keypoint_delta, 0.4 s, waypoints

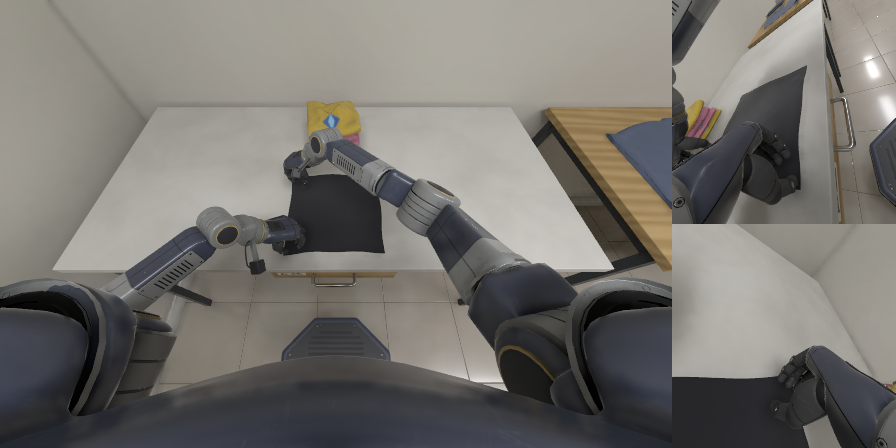R -129 600 515, 0 100 0, -85 0 53, 26, tips 15 26 124, 21 66 125, 4 66 125, -13 67 121, -28 68 109. L -128 599 267, 1 100 0, -85 1 -53, 25, tips 15 -26 124, 21 -66 126, 4 -66 125, -12 -66 122, -28 -68 109. Base. Head 0 60. Camera 1415, 0 87 50, 100 0 0

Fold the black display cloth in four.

R504505498490499506513500492t500506500i500492500m500494500r500493500l500492500 L504504502510499507486499492t500494500i500509499m500508500r500509500l500508500 E500499
